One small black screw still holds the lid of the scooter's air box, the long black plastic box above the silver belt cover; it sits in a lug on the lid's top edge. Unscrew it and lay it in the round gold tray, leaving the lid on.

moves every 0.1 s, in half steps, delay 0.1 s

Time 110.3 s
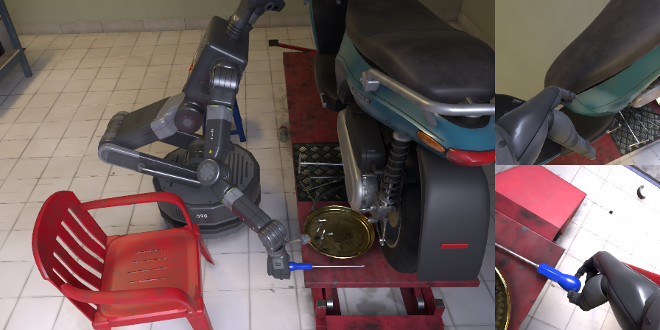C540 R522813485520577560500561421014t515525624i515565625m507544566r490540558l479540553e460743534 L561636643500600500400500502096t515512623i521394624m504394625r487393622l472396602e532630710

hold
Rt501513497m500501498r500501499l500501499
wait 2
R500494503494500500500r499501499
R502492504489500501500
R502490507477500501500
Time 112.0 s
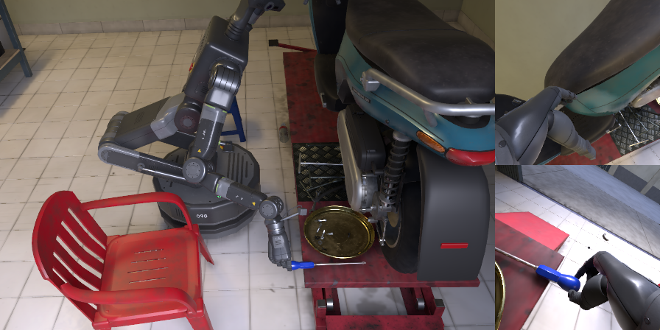C540 R524811488522598504501504400012t515527624i515564625m507544563r490543556l478542551e444752550 L561636643500600500400500502096t515512623i521394624m504394625r487393622l472396602e532630710

R503500511458502502500
R505502510460500502500
R505504510462500504500
R505504510466500502500
R503506508473500503500
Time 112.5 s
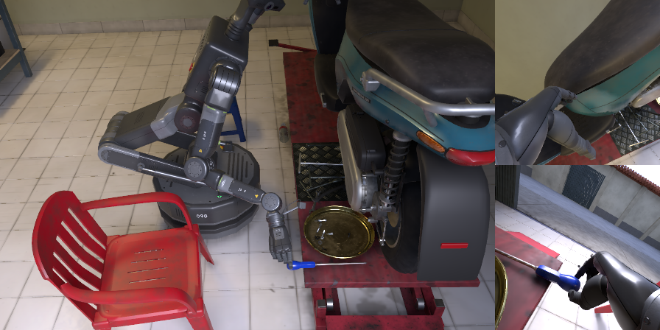C540 R525811489522593472500471404012t514527624i515564625m507544563r490543556l478542551e444758561 L561636643500600500400500502096t515512623i521394624m504394625r487393622l472396602e532630710

R502504504485500502500
hold
R497498500499502499500
hold
hold
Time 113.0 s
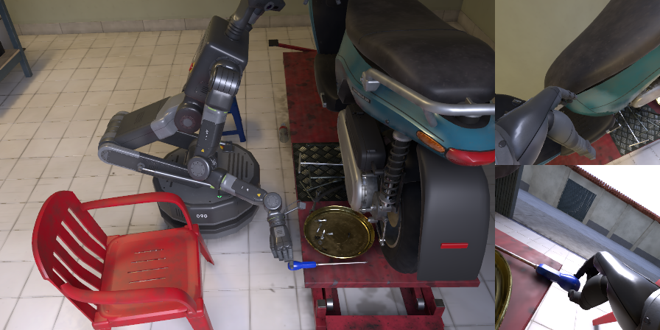C540 R525812489521589460500459409012t515527624i515564625m507544563r490543556l478542551e446761566 L561636643500600500400500502096t515512623i521394624m504394625r487393622l472396602e532630709

hold
Rt503513497m500501500
hold
R497500500
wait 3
Rt501510498i501491498
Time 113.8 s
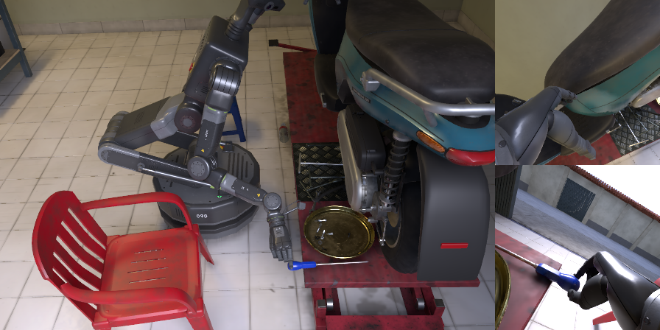C540 R525812489521589460500459409012t516527624i515564625m507545563r490543556l478542551e446761567 L561636643500600500400500502096t515512623i521394624m504394625r487393622l472396602e532630709

Rt500503499i500497499
Rt500499500i500501500
Rt500499500i500501500
Rt500498500i500502500
Rt500497500i500502500
Rt500494500i500505500m500499501r500499501l500499501
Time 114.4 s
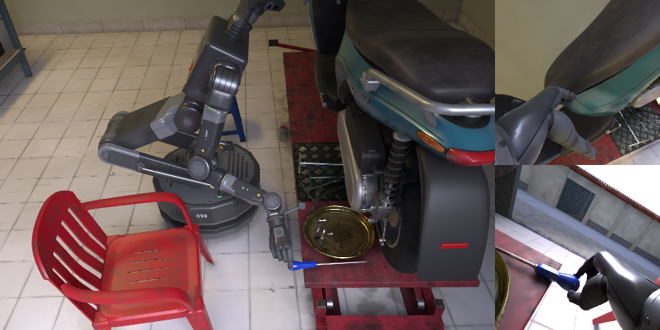C540 R525813489521589460500459409016t516525624i515567625m507545563r490543556l478542551e446761567 L561636643500600500400500502096t515512623i521394624m504394625r487393622l472396602e532630709

Rt500490500i500512500m500499505r500499502l500500503
Rt500487500i500516500m500500506r500498506l500499504
Rt499488500i500513500m500500506r500499504l501498506
Rm500500505r500497504l501498503
Rm500499505r500498503l500500502
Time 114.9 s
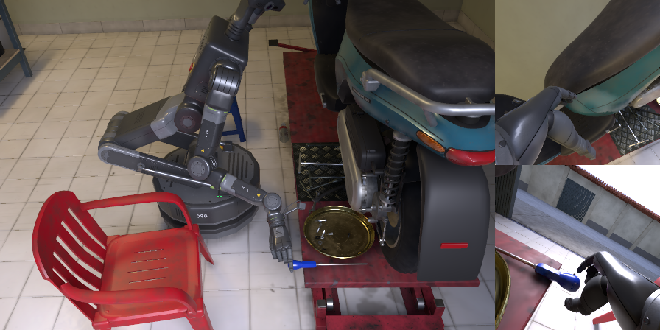C540 R525813489521589460500459409040t515510625i515585625m507544570r490541561l478540556e446761567 L561636643500600500400500502096t515512623i521394624m504394625r487393622l472396602e532630709

Rt500499500r500499503l500500502
hold
Rr500501502
hold
Rl501499501
hold
Rr500500501
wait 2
Re493492481
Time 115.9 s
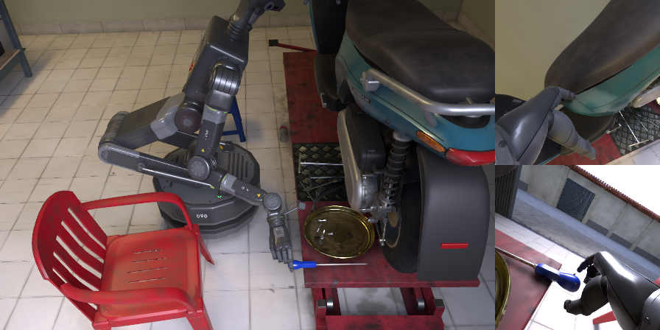C540 R525813489521589460500459409042t515508625i515586625m507544574r490540566l479539560e446761567 L561636643500600500400500502096t515512623i521394624m504394625r487393622l472396602e532630709

Re485476454
R500496500e479464433
Re483456426
Re490454424
Re496450424
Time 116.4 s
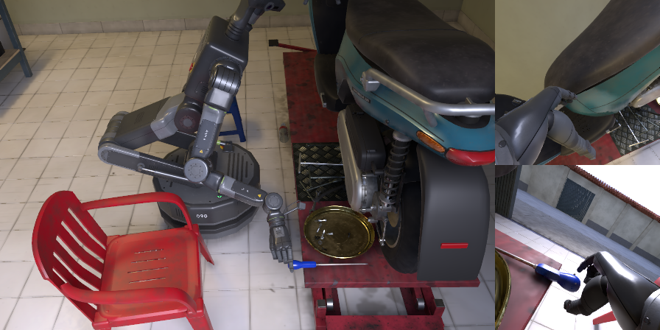C540 R525813489522589460500459409042t515508625i515586625m507544574r490540566l479539560e443755556 L561636643500600500400500502096t515512623i521394624m504394625r487393622l472396602e532630709

Re503448425
Re509448427
Re516448431
Re522448436
Re528448439
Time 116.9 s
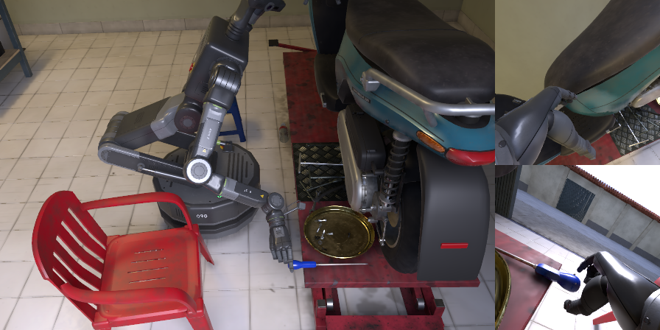C540 R525813489522589460500459409042t515508625i515586625m507544574r490540566l479539560e445743539 L561636643500600500400500502096t515512623i521394624m504394625r487393622l472396602e532631710

Re534448444
Re538450448
R501496501e541452454
Re542458459
Re542460465
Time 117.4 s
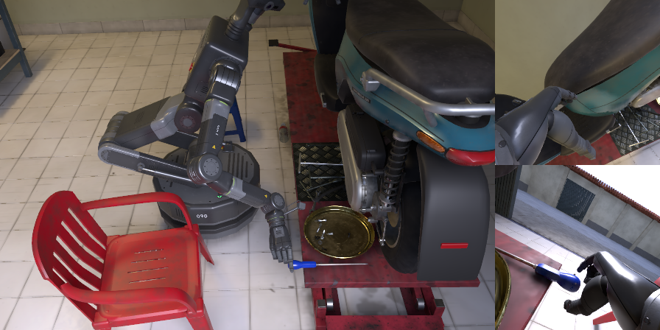C540 R525813489522589460500459409042t515508625i515586625m507544574r490540566l479539560e454731526 L561636643500600500400500502096t515512623i521394624m504394625r487393622l472396602e532630710

Re542462468
Re541466475
Re537472479
Re537474482
Re535478485
